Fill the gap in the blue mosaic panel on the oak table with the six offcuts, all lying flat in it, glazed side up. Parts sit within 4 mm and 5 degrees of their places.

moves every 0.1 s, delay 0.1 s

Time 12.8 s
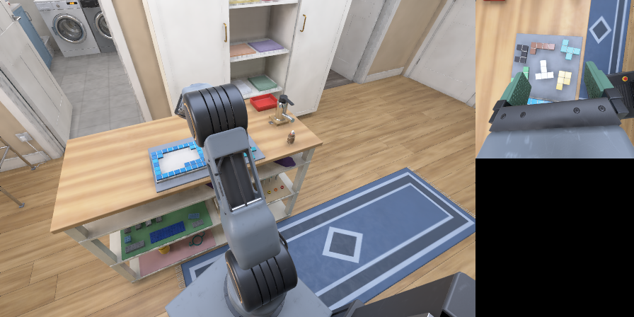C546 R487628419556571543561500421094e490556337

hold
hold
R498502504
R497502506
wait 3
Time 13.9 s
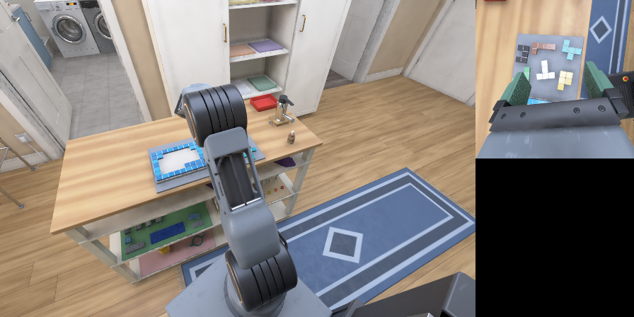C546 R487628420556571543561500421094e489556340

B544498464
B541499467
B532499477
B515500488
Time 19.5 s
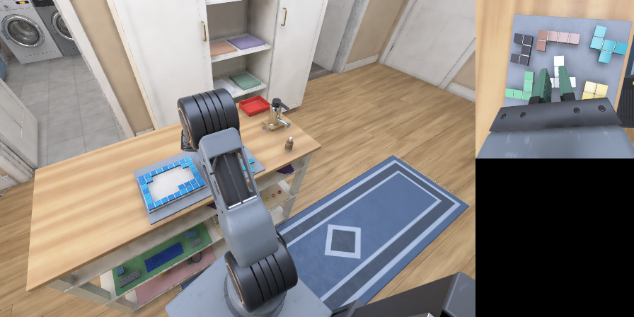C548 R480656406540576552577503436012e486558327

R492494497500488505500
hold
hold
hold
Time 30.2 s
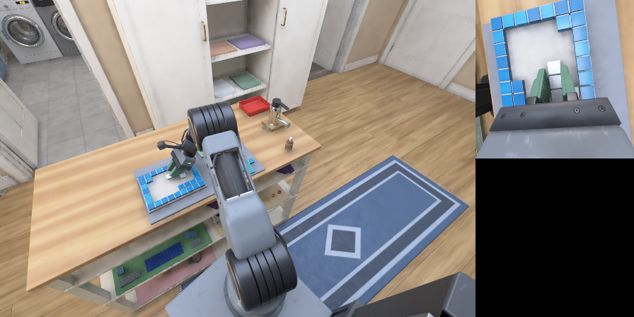C548 R432668382441573465449501586022e484575342

R500502500
hold
hold
R500501500500500500510
R500501500500500500508
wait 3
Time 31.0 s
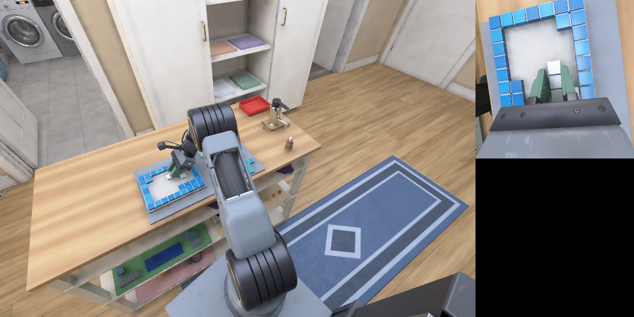C548 R432668382441573465449501586024e484575342

hold
hold
hold
R500493500500500500523
R500486501500501500500
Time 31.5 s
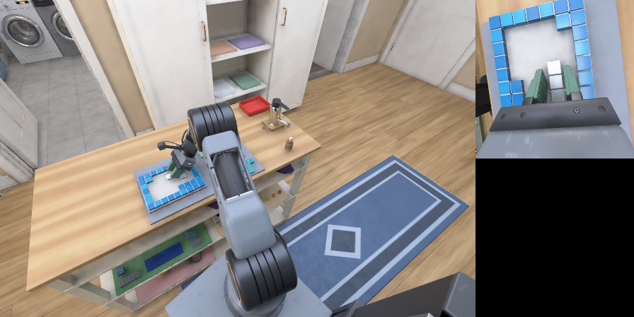C548 R432667382441573465450501586030e484574341

R502482504500505500500
R504483508500509500500
R506487512500513501500
R507492514500516501500
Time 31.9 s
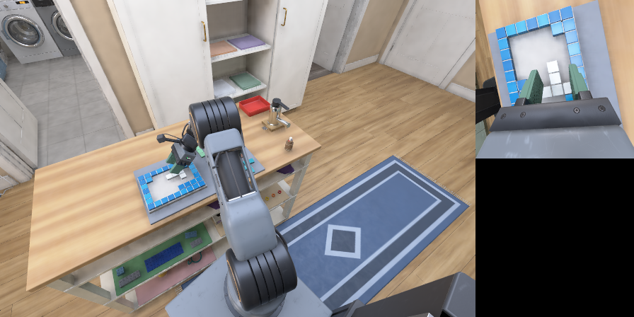C548 R433659385437573473461501592053e487569338

R508497516500518500500
R508499517500519500500
R508500517500519500500
R509500517500519500500
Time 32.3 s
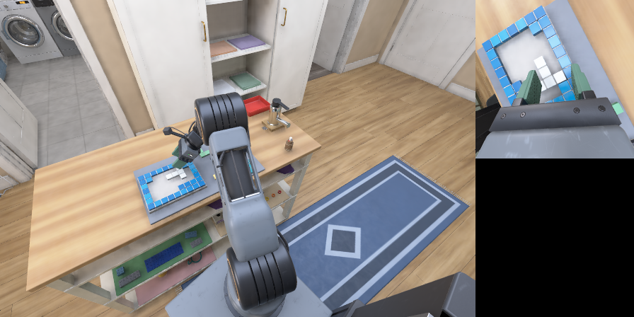C548 R437658392432573491488501599053e490566337

R509500517500519500500
R509501518500519500500
R509500518500519500500
R509500517500519500500
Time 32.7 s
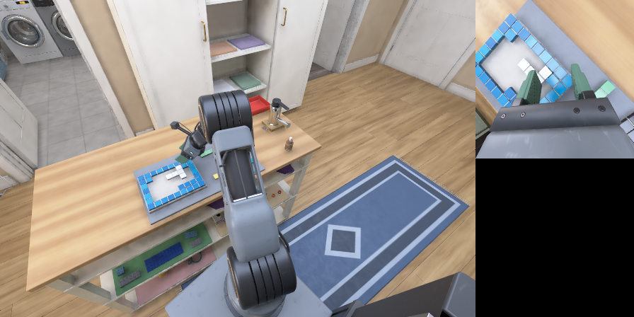C548 R441658400432573511517501599053e492564336

R510500517501519500500
R510501517501520500500
R510500517500519500500
R510500516500519500500
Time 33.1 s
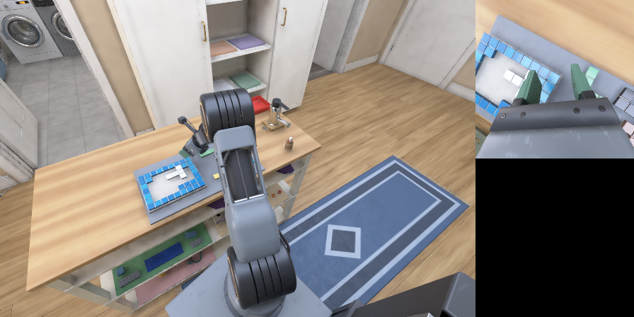C548 R445657408438573530544501590053e493563335

R510500517500519500500
R510501516500519500500
R510501516501519500500
R510502516501519500500
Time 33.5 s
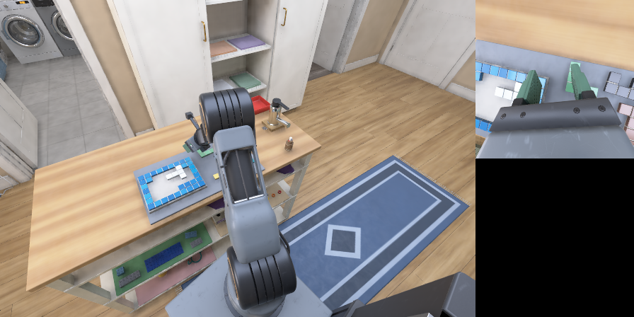C548 R450657415449573546568501573053e492562334

R510503514500517500500
R508505512500514500500
R506507508500510500500
R504508505500507500500
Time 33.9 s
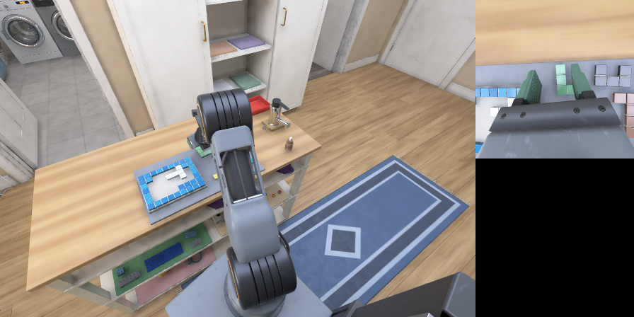C548 R453659420460573556582501557053e491563335

R502506502
R500504500
hold
hold
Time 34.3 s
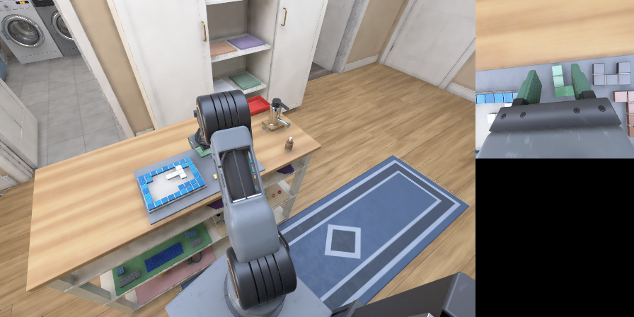C548 R454660421462573557584501555053e491564336

hold
hold
R500502498
R500503498
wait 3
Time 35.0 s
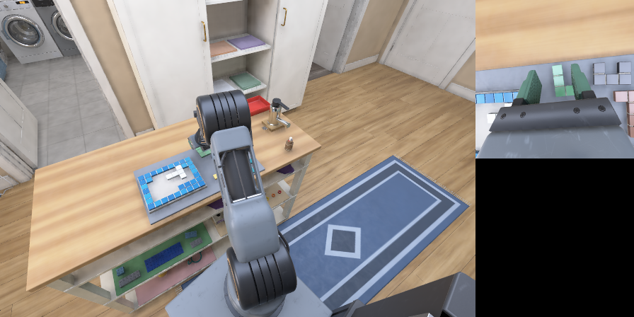C548 R454660421462573557584501555053e491564336

R501506499501500500484
R501512499501501500500
R501520499
R500523499
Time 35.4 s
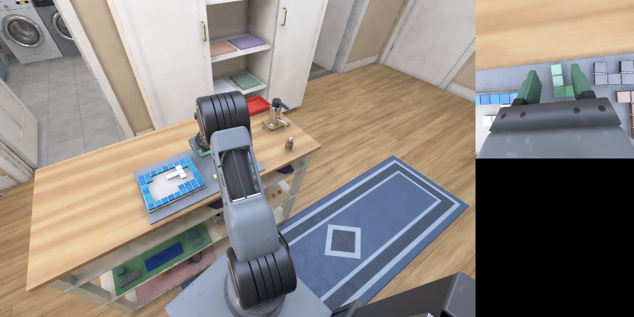C548 R454664421462572558584500554051e490567338

R500520500
R500514500
R500508499
R500505499
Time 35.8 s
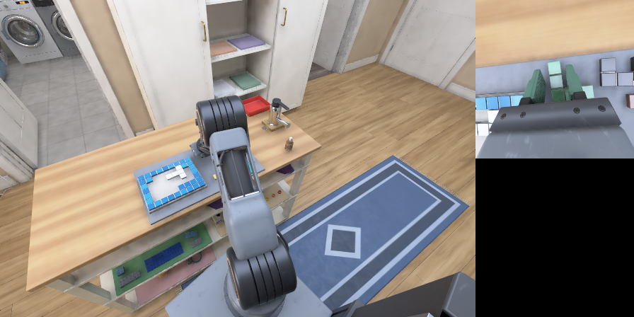C548 R454670421462572558584500554037e489570340

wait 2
R500501499500500500475
hold
R499502500
R499502500
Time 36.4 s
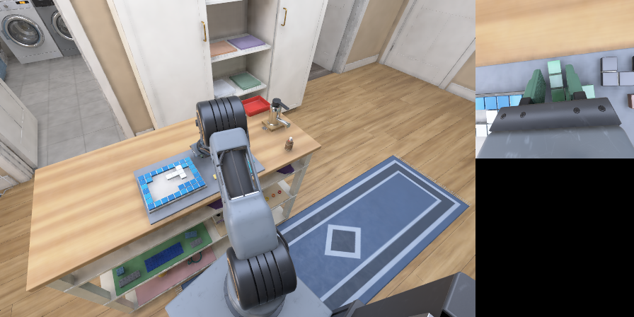C548 R454671421462572558584501554034e489570340

hold
hold
hold
hold
R500494499
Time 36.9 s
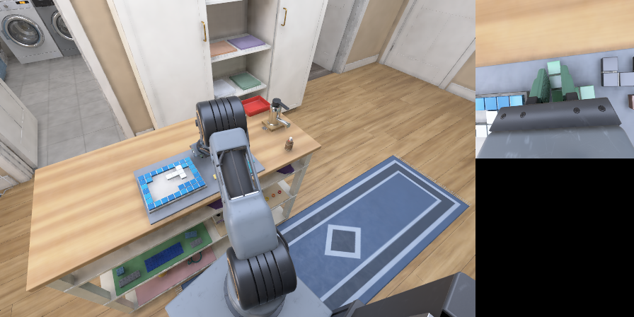C548 R454671421462572558584501554022e489570340

R500486499
R499479496500497500500
R498476493500494500500
R497479489500490500500
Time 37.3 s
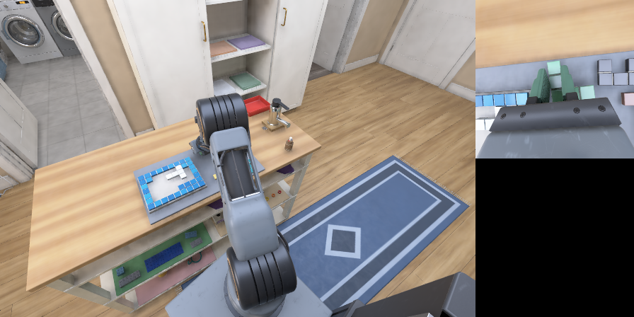C548 R454663420461572557583500556022e491565336

R496485485500486500500
R495493482500483500500
R495498480500482500500
R495500480500482500500
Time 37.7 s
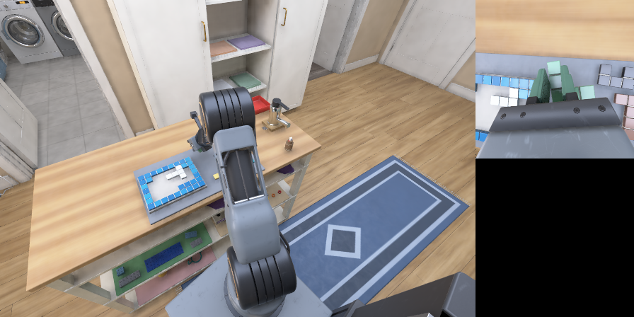C548 R452657413449572547568500573022e493561333

R495501481500482500500
R495502481500482500500
R496502481499482500500
R496502481499482500500
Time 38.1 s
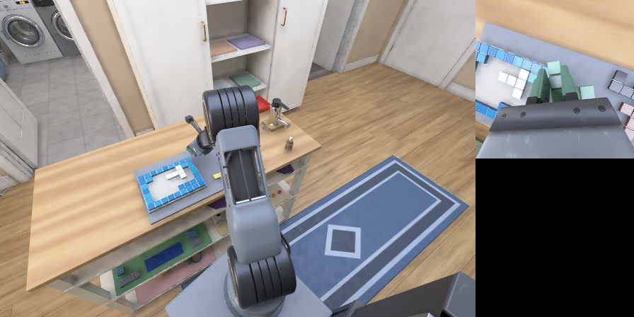C548 R450657405438572532546500589022e495560333

R495501481500481500500
R495502481500482500500
R496501481500482501500
R496501481500482501500
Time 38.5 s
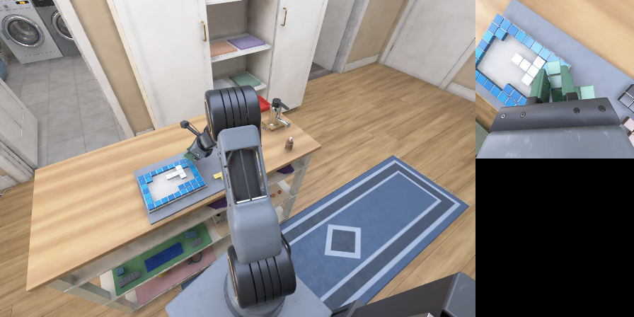C548 R448657397432572514520500598022e495560333

R496501481500482500500
R496501481500482500500
R497501481500482500500
R497502481499482500500
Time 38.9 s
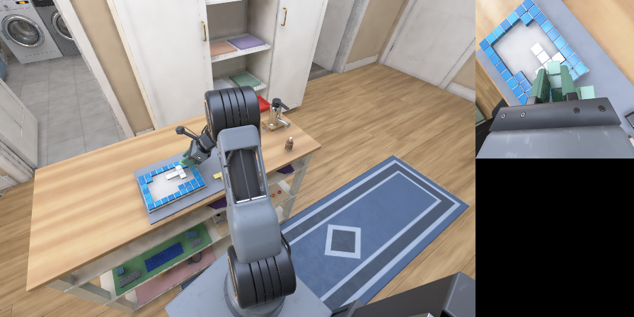C548 R446657388430571495493500600022e495561334

R496502481500482500500
R496502481500482500500
R497504481500482500500
R498507483500484500500
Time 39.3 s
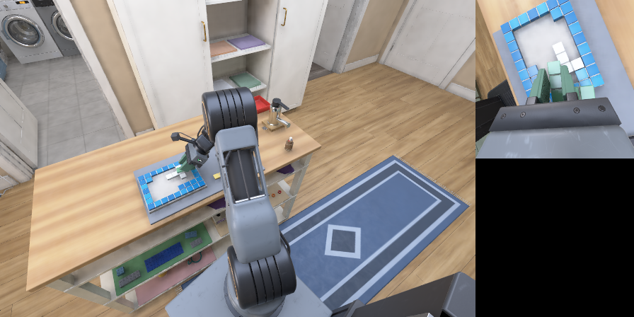C548 R444657380434571476466500594022e493562335

R498510487500487500500
R499512491500491500500
R500513495500495500500
R500509498
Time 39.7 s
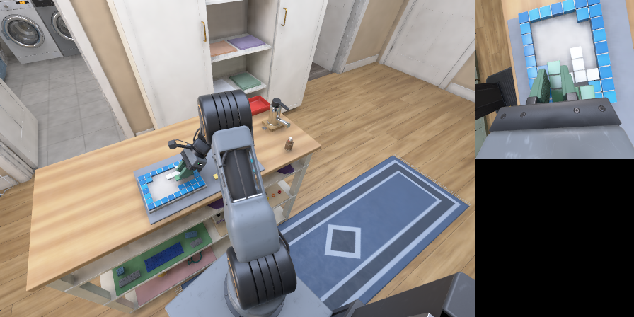C548 R444661375439571465451500587022e491565337

hold
hold
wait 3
R500500501
hold
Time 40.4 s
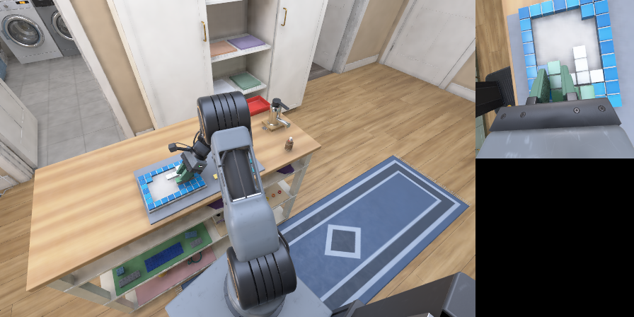C548 R444663374439571465450500587022e491566337

hold
hold
R500502500
R500504500499500500500
R500506500
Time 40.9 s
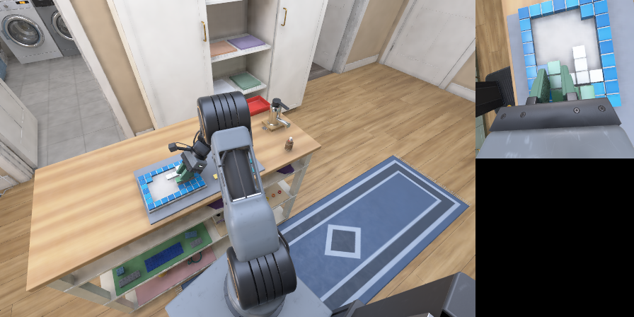C548 R444663375439571465450501587022e491566337

R500507500
R500506500
R500506500
R500505500
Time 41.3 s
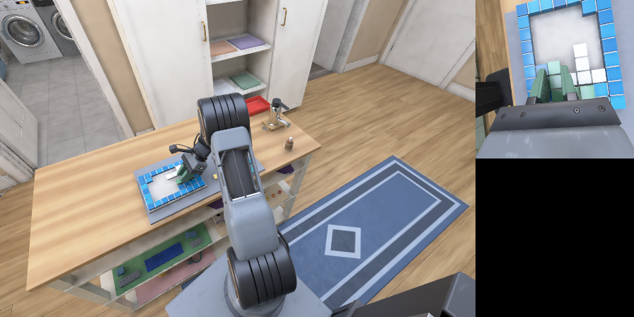C548 R444666374439571464450501587022e490568339

hold
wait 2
R500501500500500500510
R500501500500500500508
hold
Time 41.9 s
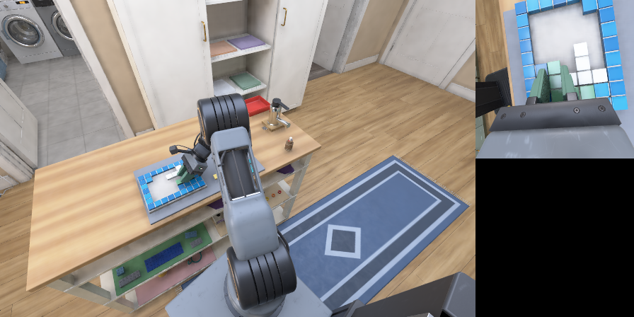C548 R444666374439571464450501587023e490568339

hold
hold
hold
hold
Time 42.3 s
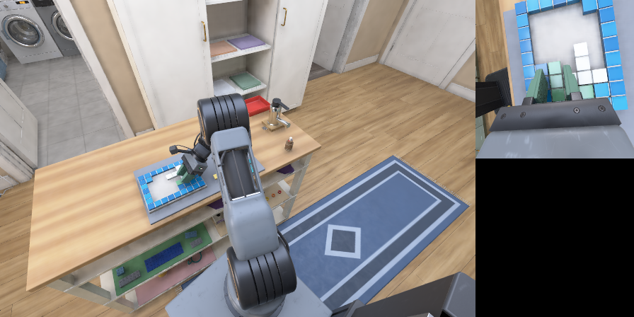C548 R444666374439571464450501587030e490568339

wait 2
R500494501500501500523
R502488503500502500500
R506486506500505500500
R510488511500509500500
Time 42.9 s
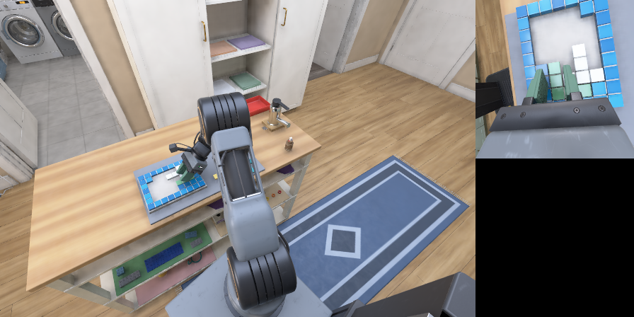C548 R444662375439571466452501588038e492565337

R514492514500513500500
R516494517500516500500
R518497519500517500500
R519499520500517500500
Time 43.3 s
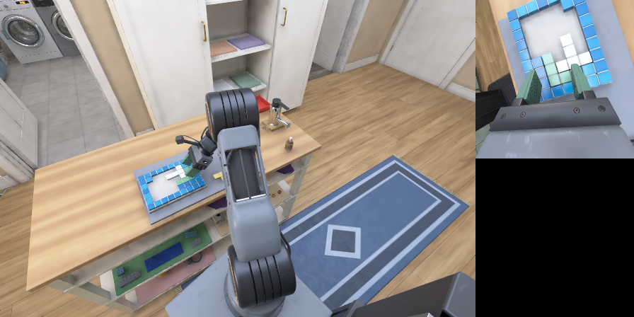C548 R451658382433571479471501596053e497562335

R519501521500518500500
R519501521500518500500
R520500521500518500500
R520500520500518500500
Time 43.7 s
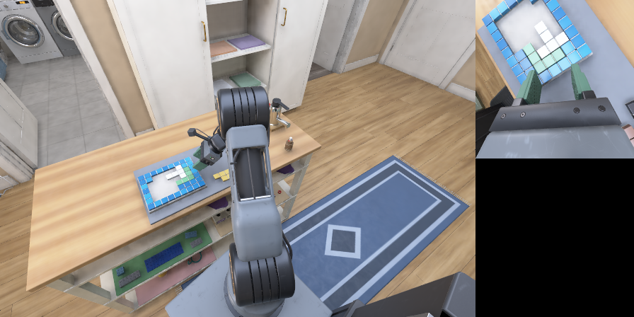C548 R459658391430571498498501600053e502561335

R520500520500518500500
R520501520500518500500
R521501521500518499500
R521501521500518499500
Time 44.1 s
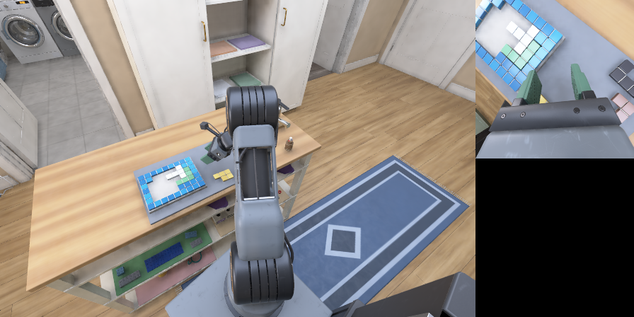C548 R468658400432571516525502597053e506560335

R520500520501518500500
R521501520501518500500
R521501520500518500500
R521500520500518500500
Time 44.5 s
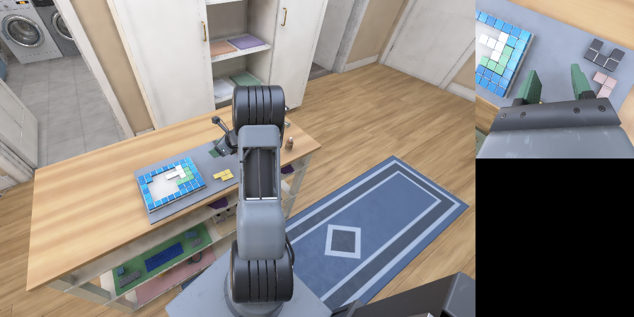C548 R477658409439572534550501587053e508560335

R521500520500518500500
R521500520500518500500
R522502520500519499500
R522502519500518499500
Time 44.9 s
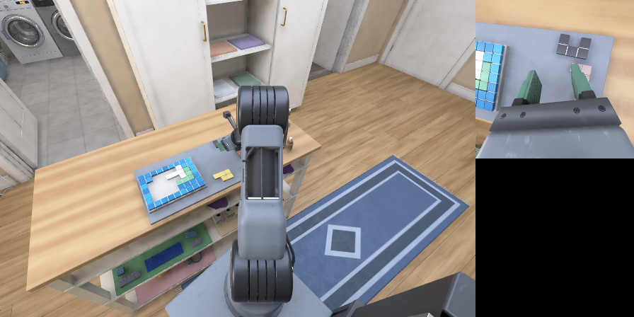C548 R487657417451572549572502570053e510561335

R519503517501516500500
R516504514501513500500
R511507510500510500500
R507508506500506499500
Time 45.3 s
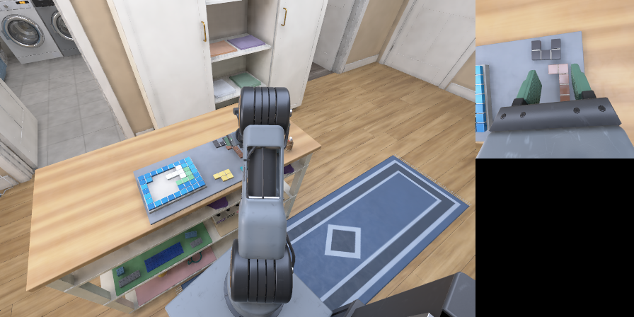C548 R495658424463572559585501552053e511562337

R503506503500503499500
hold
hold
hold
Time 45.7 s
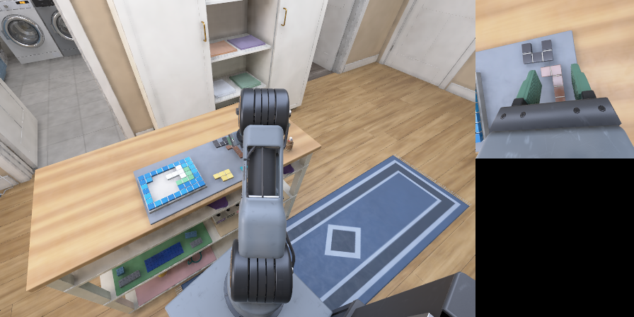C548 R496660426466572560587501548053e511563338

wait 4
R500506499501500501484
R500512498
R500520498501500501500
R500524499
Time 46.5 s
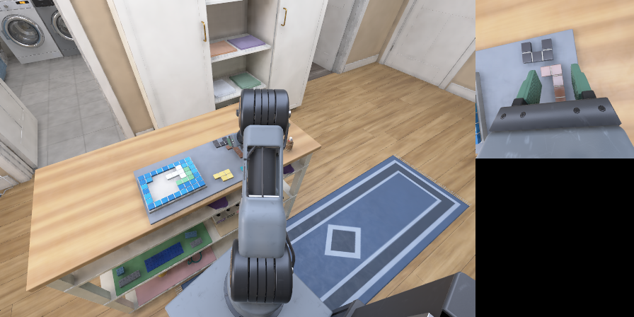C548 R496663425465571561587501548053e511565340

R500520500
R500513500
R500508499
R500505500
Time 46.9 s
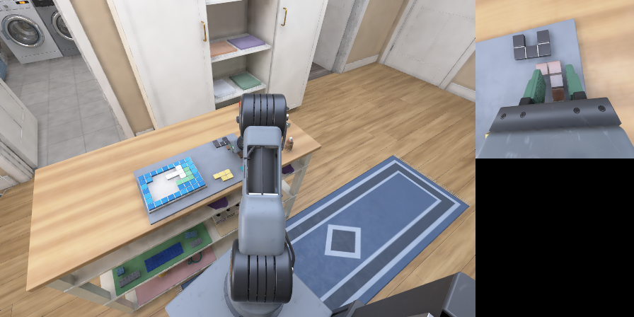C548 R496670425465571561587501548037e511569342

hold
hold
R500502499500500500475
hold
hold
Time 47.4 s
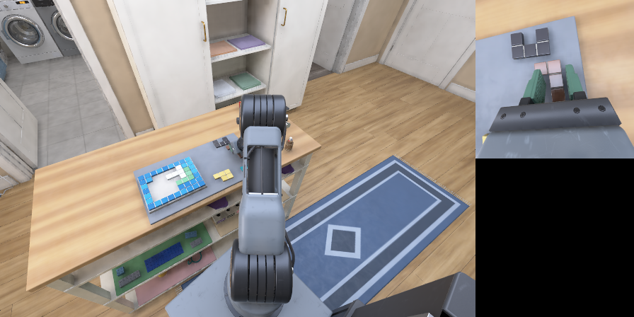C548 R496671425465571561587501548037e511569343

hold
hold
R499501500
hold
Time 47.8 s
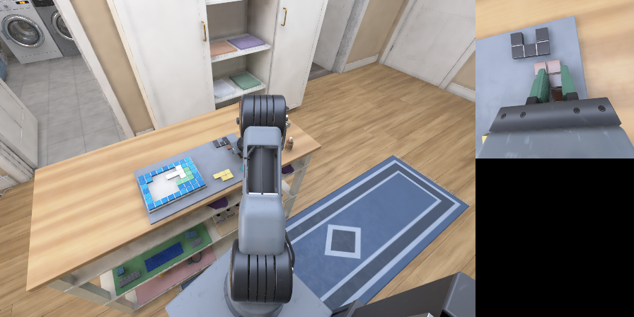C548 R496671425465571561587501548022e511569343

hold
hold
R500494500
R499485499
R495478496500497500500
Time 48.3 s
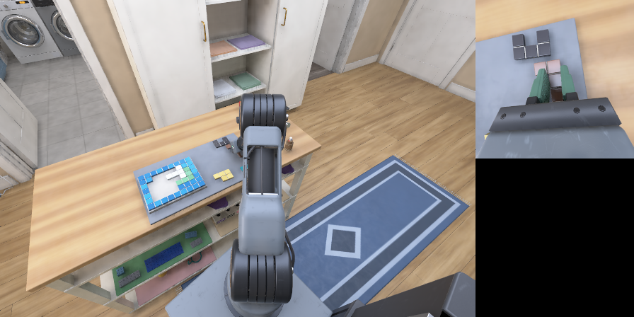C548 R496668425465571562588501548022e511567341

R489475494500494500500
R481478490500489500500
R473485486500485500500
R469493484500483501500
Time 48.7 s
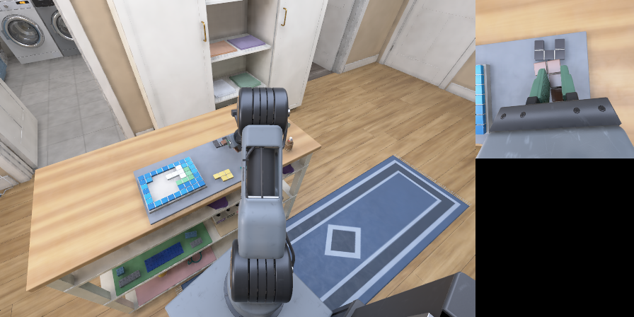C548 R488658421456571556579501561022e509561336

R467497482500481501500
R467500482500481500500
R468501482500481500500
R467502482500481500500
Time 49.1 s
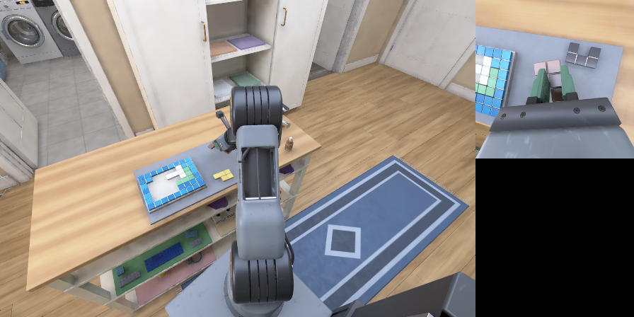C548 R474657413442570541559501581022e506561335

R468502482500481500500
R468501482500481500500
R468501482500481501500
R468501481500481501500
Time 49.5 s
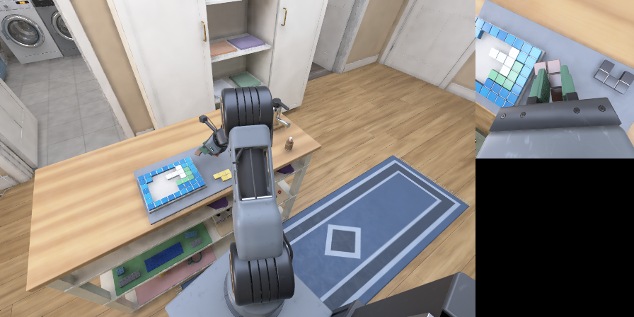C548 R459657406433570523534501594022e501562336

R468501481500481500500
R469501482500481500500
R469501482500481500500
R469501482499482500500
